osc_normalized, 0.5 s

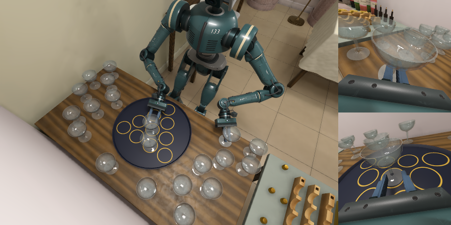R 594 -28 46, 90 23 -37, 24 -97 0, 37. L 461 398 56, 74 56 -37, 60 -80 -1, 10. Base. Camera 955 290 937, -45 -26 -86, -55 84 3

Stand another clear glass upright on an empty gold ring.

[-0.307, -0.668, 0.010, -0.002, 0.005, -0.522, 0.32, 0.108, -0.673, 0.065, 0.003, 0.007, -0.573, 0.89, 0.000, 0.000, 0.000]
